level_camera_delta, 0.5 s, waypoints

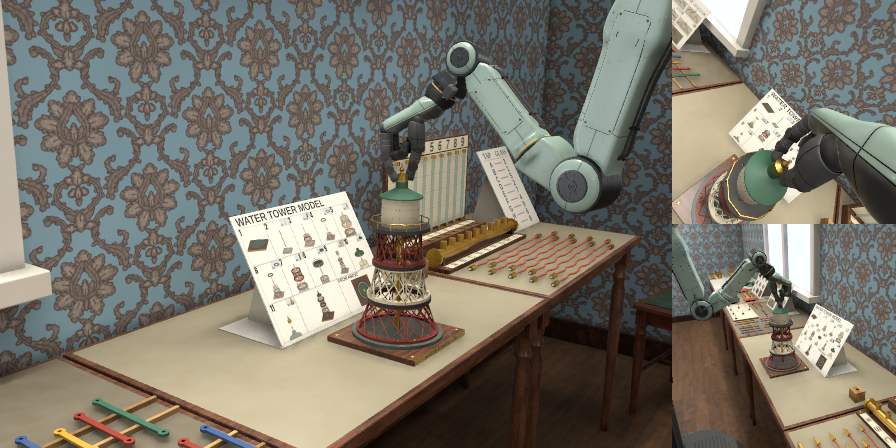R 139 221 1471, 0 100 0, -93 0 37, 0, tips 5 43 149, 34 67 150, 8 54 84, -14 50 75. Base. Camera 1348, 0 22 98, 100 -1 0

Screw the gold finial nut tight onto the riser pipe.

R500501500t515505497i491495497m500500499r500500500 B500500500
